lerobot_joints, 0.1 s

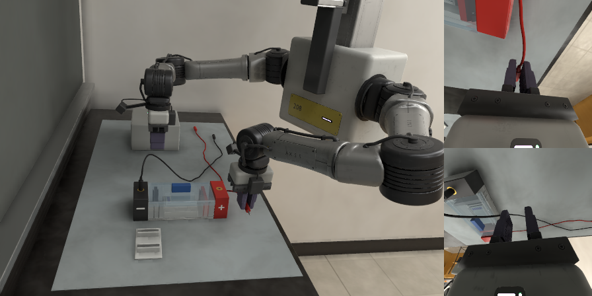R joints 79 38 -77 103 83 -97 86, 524 -168 140, 0 1 -100, -39 -92 -1, 26. L joints 89 40 -102 121 86 -74 153, 417 122 81, -4 -11 -99, -95 30 0, 11. Torso joints 370. Base. Camera 958 737 573, -54 -74 -40, -83 55 10
{"right_j1.pos": 79.1, "right_j2.pos": 38.3, "right_j3.pos": -77.1, "right_j4.pos": 102.5, "right_j5.pos": 83.1, "right_j6.pos": -97.3, "right_j7.pos": 85.6, "right_grip.pos": 28, "left_j1.pos": 88.9, "left_j2.pos": 40.2, "left_j3.pos": -101.7, "left_j4.pos": 121.1, "left_j5.pos": 86.1, "left_j6.pos": -73.8, "left_j7.pos": 153.3, "left_grip.pos": 12, "t1.pos": 369.7, "forward.pos": 0.0, "left.pos": 0.0, "turn_left.pos": 0.0}

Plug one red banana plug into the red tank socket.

{"right_j1.pos": 79.1, "right_j2.pos": 38.3, "right_j3.pos": -77.1, "right_j4.pos": 102.5, "right_j5.pos": 83.1, "right_j6.pos": -97.3, "right_j7.pos": 85.6, "right_grip.pos": 28, "left_j1.pos": 84.4, "left_j2.pos": 45.3, "left_j3.pos": -93.8, "left_j4.pos": 120.3, "left_j5.pos": 98.5, "left_j6.pos": -64.2, "left_j7.pos": 142.2, "left_grip.pos": 0, "t1.pos": 369.7, "forward.pos": -0.1, "left.pos": 0.1, "turn_left.pos": 0.0}
